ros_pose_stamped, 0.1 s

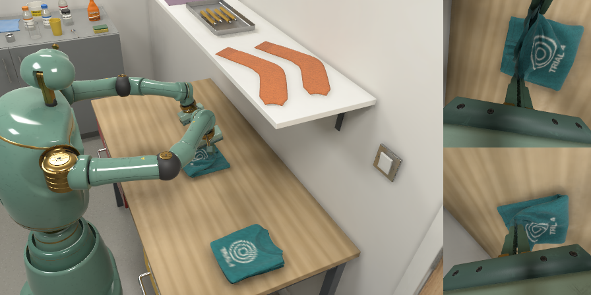R 661 -75 110, 26 20 -94, -96 5 -26, 5. L 660 66 110, 27 -17 -95, -96 -5 -26, 3. Base. Camera 153 -1245 1142, 34 71 -62, 91 -40 3
right_pose: {position: {x: 0.6612, y: -0.0750, z: 0.1096}, orientation: {x: -0.688, y: 0.706, z: -0.020, w: 0.167}}
right_gripper: {position: 0.0045}
left_pose: {position: {x: 0.6602, y: 0.0656, z: 0.1097}, orientation: {x: -0.706, y: 0.690, z: -0.158, w: 0.031}}
left_gripper: {position: 0.0034}
base: {forward: 0.0000, left: 0.0000, turn_left: 0.000}

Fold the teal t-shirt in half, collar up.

right_pose: {position: {x: 0.6769, y: -0.0744, z: 0.0875}, orientation: {x: -0.684, y: 0.706, z: -0.034, w: 0.182}}
right_gripper: {position: 0.0021}
left_pose: {position: {x: 0.6770, y: 0.0654, z: 0.0877}, orientation: {x: -0.706, y: 0.686, z: -0.171, w: 0.045}}
left_gripper: {position: 0.0008}
